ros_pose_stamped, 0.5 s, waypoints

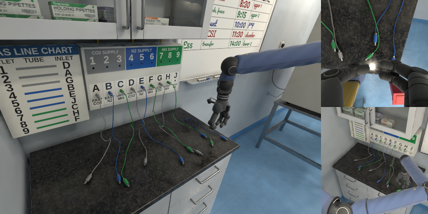R 671 -493 112, -7 1 -100, -9 -100 0, 22, tips 0 -23 158, 15 22 160, -15 22 160. Base. Camera 367 320 644, 60 -64 -47, -70 -71 7
pose: {position: {x: 0.6711, y: -0.4931, z: 0.1123}, orientation: {x: -0.998, y: 0.047, z: 0.035, w: 0.002}}
gripper: {position: 0.0221}
thumb: {thumb_x: 0.0000, thumb_y: -0.0230, thumb_z: 0.1582}
index: {index_x: 0.0152, index_y: 0.0216, index_z: 0.1602}
middle: {middle_x: -0.0152, middle_y: 0.0217, middle_z: 0.1599}
base: {forward: 0.0000, left: 0.0000, turn_left: 0.000}

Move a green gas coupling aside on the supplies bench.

pose: {position: {x: 0.6735, y: -0.4816, z: 0.0463}, orientation: {x: -0.942, y: 0.335, z: 0.030, w: 0.013}}
gripper: {position: 0.0227}
thumb: {thumb_x: 0.0000, thumb_y: -0.0237, thumb_z: 0.1586}
index: {index_x: 0.0152, index_y: 0.0219, index_z: 0.1599}
middle: {middle_x: -0.0152, middle_y: 0.0224, middle_z: 0.1600}
